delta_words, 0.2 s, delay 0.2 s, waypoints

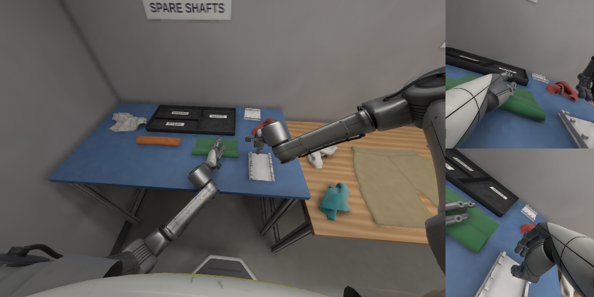R 170 546 488, 0 100 1, 9 -1 100, 26, tips 15 30 134, 25 72 135, 7 72 135, -12 72 132. L 31 620 502, 75 56 36, 30 21 -93, 39, tips 31 -105 101, 29 -155 105, 5 -165 110, -20 -154 107. Base. Head 5 48. Camera 629, 0 75 67, 100 0 0

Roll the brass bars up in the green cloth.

R away 1 tipnear 1 open 1t500500500i500500500m500500500r500500500 L right 1 down 4 away 12 tipnear 1 open 1t499501500i500500501m500500500r497499500 B499500499
